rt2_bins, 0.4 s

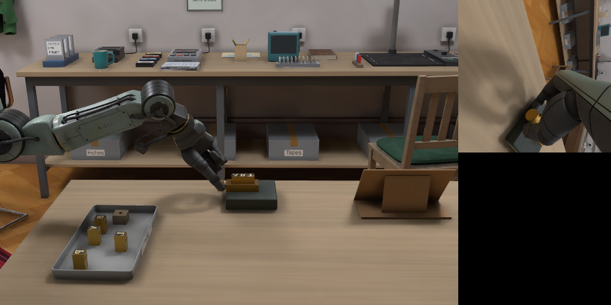R 762 102 43, 62 -23 -75, 0 95 -30, 19, tips 19 30 148, 20 83 150, 8 52 86, -13 49 77. Base. Camera 825 -1101 550, -3 94 -33, 100 3 -1

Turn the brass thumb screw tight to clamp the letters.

0 128 129 128 69 129 128 213 128 128 128 128 128 128 128 128 128 128 128 128 128 128 128
